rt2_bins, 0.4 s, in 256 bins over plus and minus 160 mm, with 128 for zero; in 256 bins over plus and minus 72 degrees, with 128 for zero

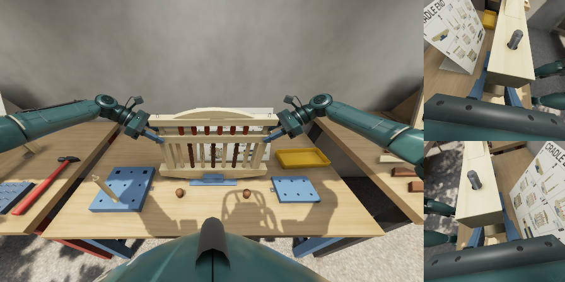R 552 -211 277, -1 77 -64, 100 2 1, 36. L 546 201 277, 0 -77 -64, -100 0 0, 36. Base. Head 0 42. Camera 113 0 640, 75 0 -67, 0 -100 0

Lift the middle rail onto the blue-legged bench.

0 128 128 146 128 128 128 195 128 129 146 128 128 128 195 128 128 128 128 128
